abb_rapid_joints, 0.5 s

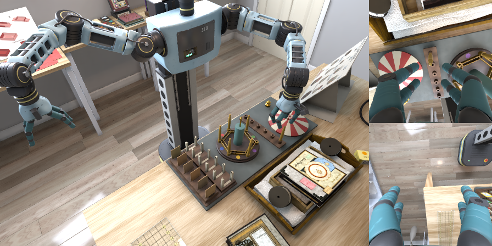R joints 39 128 -53 81 -61 88 52, 215 -671 326, 0 0 -100, 0 100 0, 112, tips 19 -66 131, 19 66 131, -19 66 131, -19 -66 131. L joints 82 30 -86 79 -97 88 -50, 540 133 143, 0 0 -100, -16 -99 0, 42, tips 19 29 131, 19 -29 131, -19 -29 131, -19 30 131. Torso joints 685. Base. Camera 932 -556 870, -62 34 -71, 54 84 -7
T_ROB_R: MoveAbsJ [39.1,128.3,-52.8,81.1,-60.5,88.4,52.4], vmax, fine, tool0;
T_ROB_R: g_MoveTo 111.7;
T_ROB_R: Set_thumb [18.6,-65.8,131.2];
T_ROB_R: Set_index [18.6,65.7,131.2];
T_ROB_R: Set_middle [-18.6,65.7,131.2];
T_ROB_R: Set_ring [-18.6,-65.7,131.2];
T_ROB_L: MoveAbsJ [81.6,29.6,-86.4,79.1,-97.2,88.1,-49.8], vmax, fine, tool0;
T_ROB_L: g_MoveTo 42.4;
T_ROB_L: Set_thumb [18.6,29.4,131.1];
T_ROB_L: Set_index [18.6,-29.2,130.9];
T_ROB_L: Set_middle [-18.6,-29.4,131.1];
T_ROB_L: Set_ring [-18.6,29.5,131.0];
Set_torso [685.1];
Set_base [0.0,0.0,0.0];

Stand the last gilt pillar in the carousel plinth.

T_ROB_L: MoveAbsJ [78.2,28.8,-88.0,77.4,-99.4,84.2,-50.4], vmax, fine, tool0;
T_ROB_L: g_MoveTo 24.1;
T_ROB_L: Set_thumb [18.6,19.5,131.1];
T_ROB_L: Set_index [18.6,-20.7,131.0];
T_ROB_L: Set_middle [-18.6,-19.8,131.1];
T_ROB_L: Set_ring [-18.6,20.0,131.1];
Set_base [0.0,0.1,0.0];
